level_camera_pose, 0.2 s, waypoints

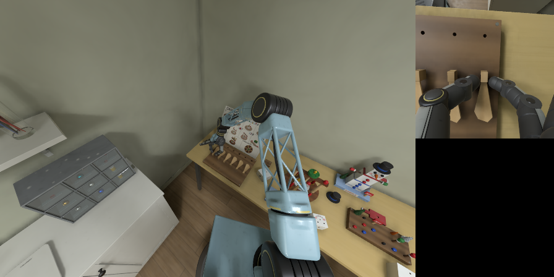R 53 915 695, -23 95 -20, -77 -5 63, 15, tips 0 -21 176, 30 125 157, 0 17 178, -30 125 157. Base. Camera 1760, 0 73 68, 100 0 0
R513729424477595480423495563015t500500500i500500500m500500500r500500500 B500500500

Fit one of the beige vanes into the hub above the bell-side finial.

R513729424477595480423494563000t500506500m500494500
